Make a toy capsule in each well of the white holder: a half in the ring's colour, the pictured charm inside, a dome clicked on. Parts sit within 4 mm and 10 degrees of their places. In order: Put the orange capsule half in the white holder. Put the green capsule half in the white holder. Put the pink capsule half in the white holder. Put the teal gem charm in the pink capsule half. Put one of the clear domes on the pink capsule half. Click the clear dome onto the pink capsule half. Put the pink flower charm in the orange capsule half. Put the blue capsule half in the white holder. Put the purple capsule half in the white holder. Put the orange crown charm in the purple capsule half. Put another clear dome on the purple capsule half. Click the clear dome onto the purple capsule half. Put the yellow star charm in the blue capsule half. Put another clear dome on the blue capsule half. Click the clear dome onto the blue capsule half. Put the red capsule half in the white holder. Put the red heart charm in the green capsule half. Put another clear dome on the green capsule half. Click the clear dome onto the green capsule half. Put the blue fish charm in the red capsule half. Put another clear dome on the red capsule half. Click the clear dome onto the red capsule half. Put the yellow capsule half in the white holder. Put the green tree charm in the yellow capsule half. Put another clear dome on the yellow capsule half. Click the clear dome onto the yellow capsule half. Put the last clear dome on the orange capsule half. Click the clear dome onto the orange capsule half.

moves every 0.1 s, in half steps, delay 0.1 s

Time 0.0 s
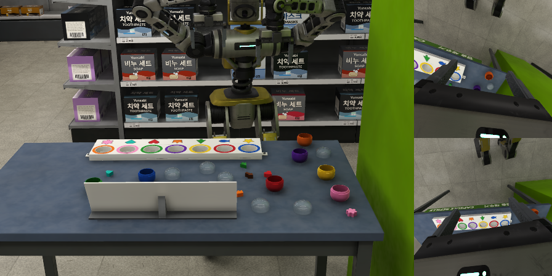C522 R495615766500600500599500510110e431578794 L557627744500600500599500510110e618583780

hold
L503508495
L507520489
L514540477
L524560461
L529572450
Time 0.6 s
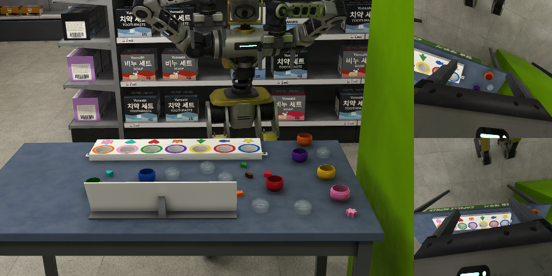C522 R495615766500600500599500510110e431578794 L559633740500600500599500510110e619586778

L533576444500500500463
L536574441e506538483
L538570440e502534484
L539566436
L540564432
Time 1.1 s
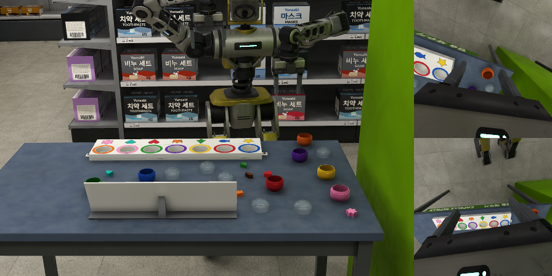C522 R495615766500600500599500510110e431578794 L568654724500600501599500510073e621597773

L541562430
L542560432
L538564442
L528574456e482540483
L518564471
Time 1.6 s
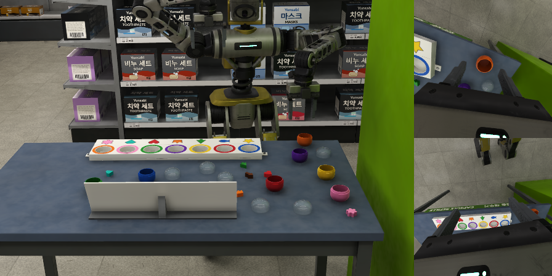C522 R495615766500600500599500510110e431578794 L579671706500600501599500510073e618610767

L508542484
L504522491
L501510496
L499504498
hold
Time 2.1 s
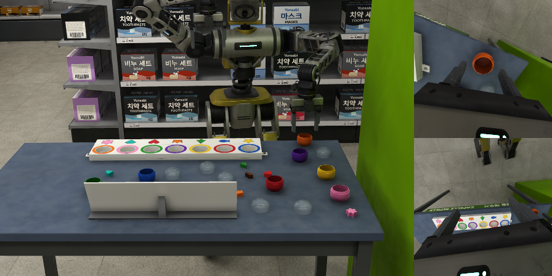C522 R495615766500600500599500510110e431578794 L581680703500600500599500510073e615615765

hold
R498502500 L500502500
R493516496 L500516500
R485534492 L502530499
R470558486 L502532499
R457578481500502500500e460548502 L500528500
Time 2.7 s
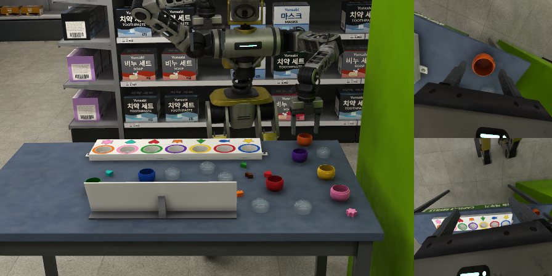C522 R493619765500600500599500511110e429580793 L581684702500600500599500510073e615617765

R448590476500504500500e457556506 L498518500
R444590475e459562508 L500508500500500500476
R439584472498502501500 L500504500
R434576469498504501500 L500498500
R424564466 L500484500
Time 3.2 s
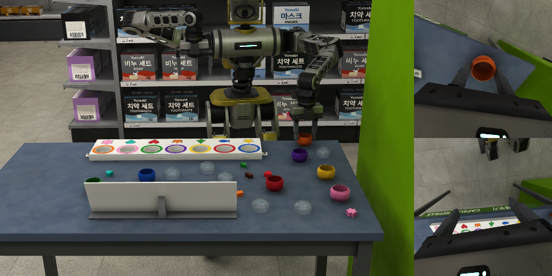C522 R479642759500600500600500508110e417596795 L581688702500600500599500510053e615620765

R423548464500502500500 L496466501
R437528472500502500500 L477446511
R457512481 L454436517e489458503
R480504491 L430450525
L411472533
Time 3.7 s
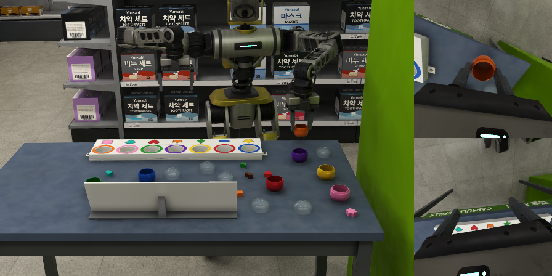C522 R462654751500600500600500506110e411610801 L576677704500600500599500510052e614614765

L404488537
R500498500 L402496535e454488492
L402500535
L402502537
L404504535
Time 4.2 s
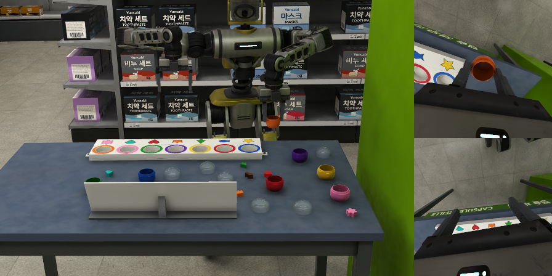C522 R461654751500600500600500506110e410611801 L550673714501600500599499510052e602610763

L413510532
L443520521
L473526510e482506499
L491518504
hold
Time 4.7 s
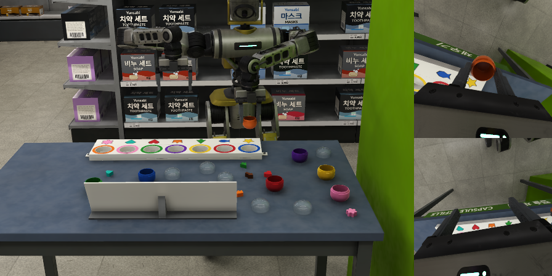C522 R461654751500600500600500506110e410611801 L532677721500600500599500510052e590612762

L500500500
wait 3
B501500498
B504500490
B509500479
B513500468
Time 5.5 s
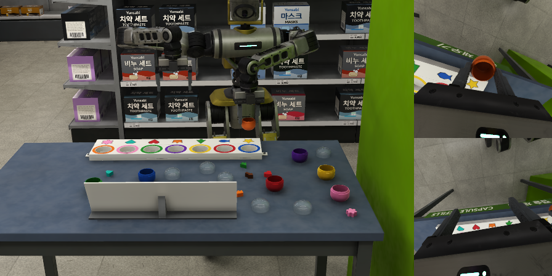C522 R460654751500600500600500505110e410611802 L530678721500600500600500509052e589612761

B517499458
L498500500 B521499449
R498500501 B525499441
B527498435
L498500501 B529498429
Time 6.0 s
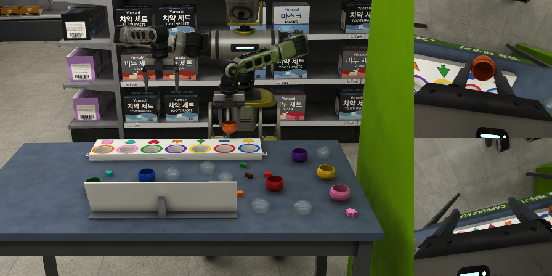C522 R446654755500600500599500488110e405611814 L510678713500600500600500492052e574612742

L498500501 B530498425
B532498423
B532498422
B532498423
B530497426
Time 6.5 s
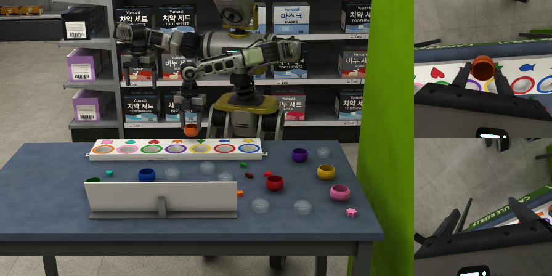C522 R424654767500600500592500460110e402611835 L473678708500600500593500464052e544612718

B529498430
B527498435
R500500500 B524499441
B520499449
B516499459
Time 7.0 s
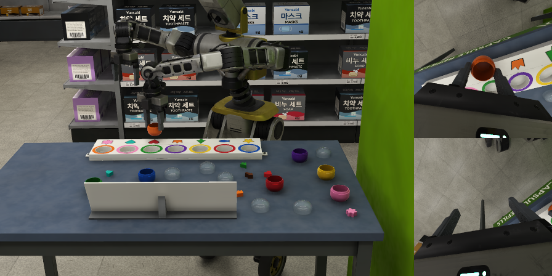C522 R408654782500600500578500438110e404611854 L440678713500600500581500441052e511612704

B513499469
R500500498 L502500499 B509500479
B504500490
B506500498
B517500501
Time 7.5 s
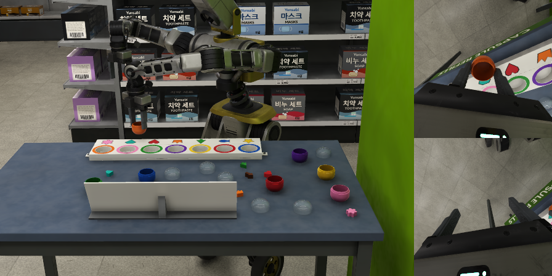C522 R403654790500600500571500430110e407611861 L428678718500600500574500433052e497612701

B532500500
R497502495 B546500499
L499502498 B554500499
B556500499
B554500499
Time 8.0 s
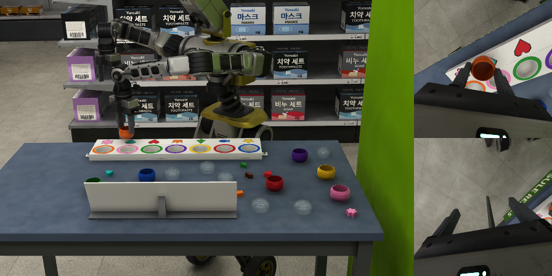C522 R390654776500600500571500430110e394611847 L415678704500600500574500433052e484612687

B547500500
B535500500
B520500500
hold
hold
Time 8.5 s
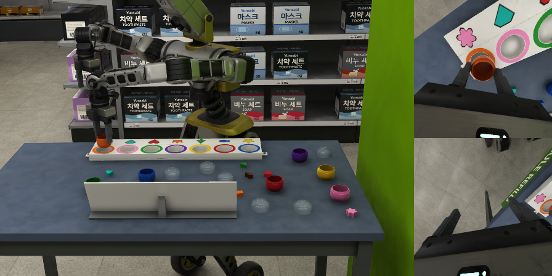C522 R375654759500600500571500430110e379611830 L400678687501600500574500433052e469612670

hold
hold
hold
hold
L494508500
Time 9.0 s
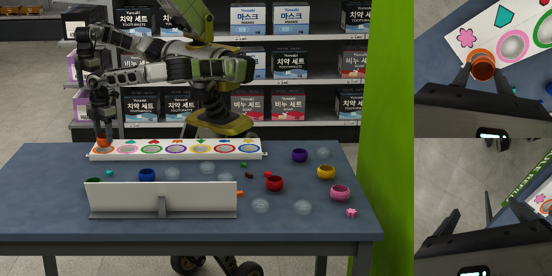C522 R375654760500600500571500430110e379611831 L400678687500600500574500433052e469612671

L487516501
L491528502
L498534500
L499530498
L500520500
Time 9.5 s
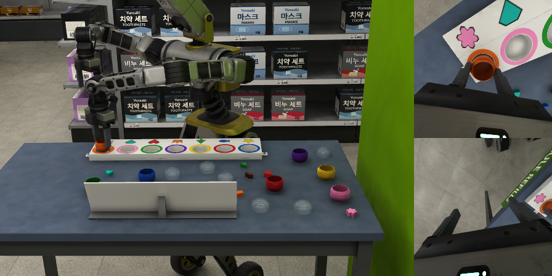C522 R375654760500600500571500430110e379611831 L399684687500600500574500432052e468615672

L500510500
L500506500500500500515
hold
hold
hold
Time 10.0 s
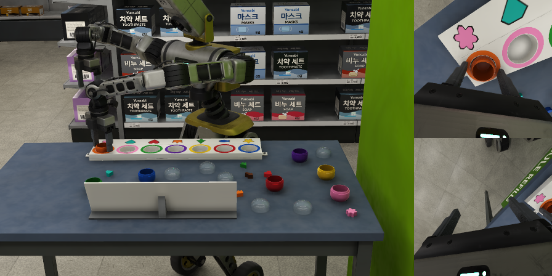C522 R375654760500600500571500430110e379611831 L398687687500600500574500433067e467617672

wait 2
L500482500
L501466494500502502500
L502456468494510507500
L506456437489518510500
L507472415486524513500e539474467
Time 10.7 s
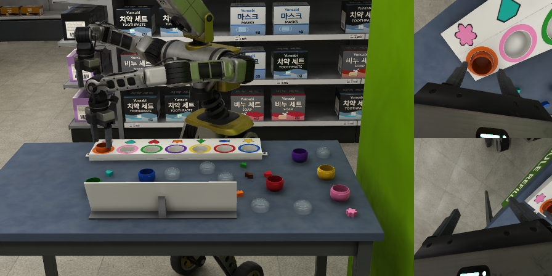C522 R375654760500600500571500430110e379611831 L399681684498600498572500430067e469614670

L506490403486526515506
L508500397487526517500
L508502395487526517500
L508500395489526518500
L507500399489526518500
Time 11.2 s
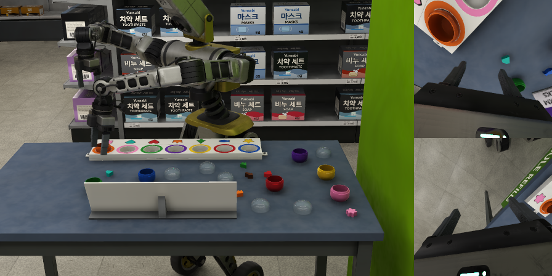C522 R375654760500600500571500430110e379611831 L400677658482598488553500415073e482612659

L507500399492524515500e537518474
L510500397496524509500e527518484
L515504401497526505500e515522489
L519506408500524502500
L509512434500518500500
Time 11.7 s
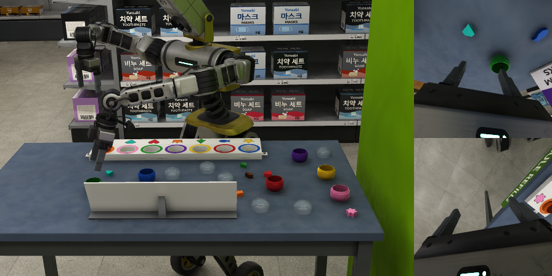C522 R375654760500600500571500430110e379611831 L403677630468594489531500405073e490617653

L495518462498510500500
L490516483
L493510494
hold
hold
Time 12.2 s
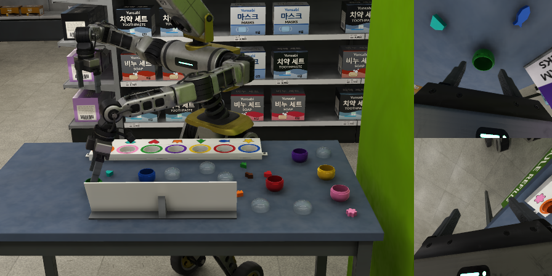C522 R375654760500600500571500430110e379611831 L403681620467594492523500403073e486623655

hold
L498514500
L498528500
L498532500
L500524500
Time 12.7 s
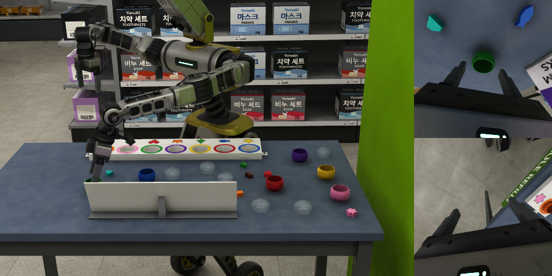C522 R375654760500600500571500430110e379611831 L403684620467594492523500403073e486625655

L500516502
L500508500
hold
hold
L500500500500500500476
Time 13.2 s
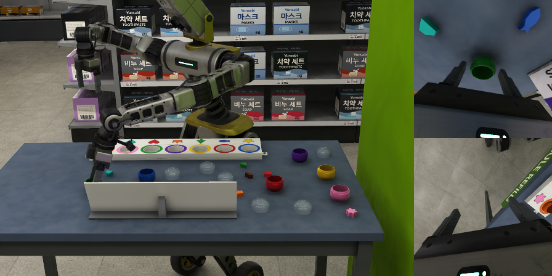C522 R375654760500600500571500430110e379611831 L403688620467594492523500403073e485627656

hold
hold
hold
L500498500
L500484500
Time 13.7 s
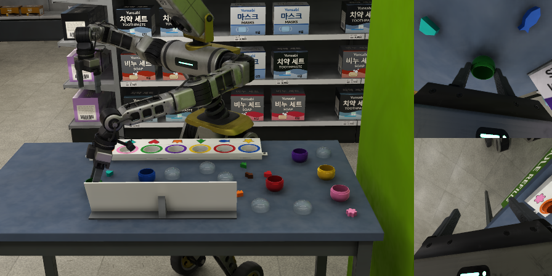C522 R375654760500600500571500430110e379611831 L403688620467594492523500403052e485627656

L503464503500502500500
L513444520500504500500
L525436541500508500500e552452474
L537450563500510500500e569452472
L547474582502510500500e570460475
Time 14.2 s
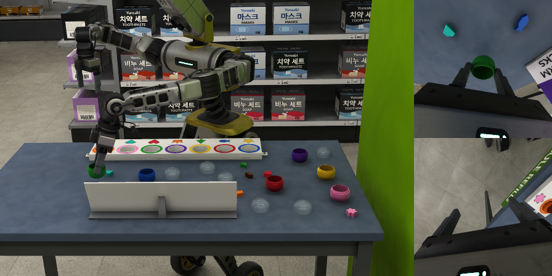C522 R375653760500600500571500430110e379611831 L406675626466594493519499402052e492620652

L551490590502512499500
L551496590502512499500
L551502591502510499500
L553502592502510500500
L553500592500512500500e542482496
